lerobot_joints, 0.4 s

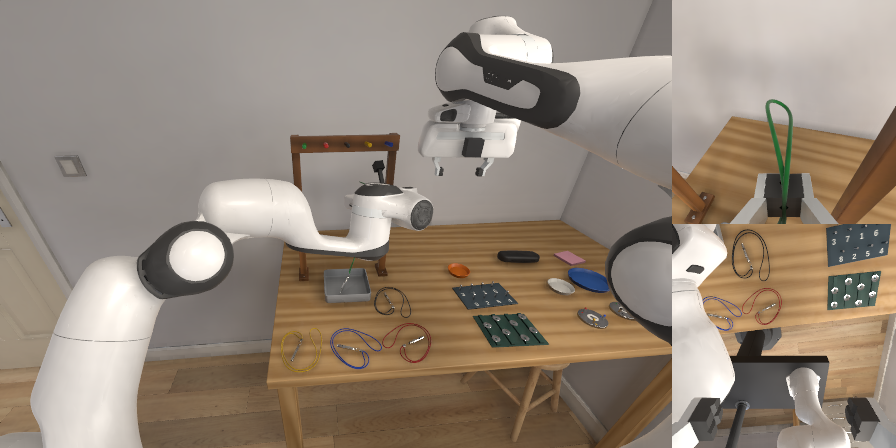R joints 6 -1 5 81 0 100 11, 579 -256 482, 0 0 -100, 0 -100 0, 80. L joints 9 43 51 74 -113 78 100, 757 -67 343, 91 35 -22, 35 -93 0, 2. Camera -73 4 692, 88 4 -48, 4 -100 0
{"right_j1.pos": 6.0, "right_j2.pos": -0.9, "right_j3.pos": 5.4, "right_j4.pos": 80.7, "right_j5.pos": 0.1, "right_j6.pos": 100.2, "right_j7.pos": 11.3, "right_grip.pos": 100, "left_j1.pos": 9.4, "left_j2.pos": 43.4, "left_j3.pos": 50.8, "left_j4.pos": 73.7, "left_j5.pos": -112.6, "left_j6.pos": 77.6, "left_j7.pos": 100.1, "left_grip.pos": 3}

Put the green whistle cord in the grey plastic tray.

{"right_j1.pos": 6.0, "right_j2.pos": -0.9, "right_j3.pos": 5.4, "right_j4.pos": 80.7, "right_j5.pos": 0.1, "right_j6.pos": 100.2, "right_j7.pos": 11.3, "right_grip.pos": 100, "left_j1.pos": 4.3, "left_j2.pos": 43.4, "left_j3.pos": 55.5, "left_j4.pos": 77.6, "left_j5.pos": -106.9, "left_j6.pos": 76.8, "left_j7.pos": 99.1, "left_grip.pos": 0}
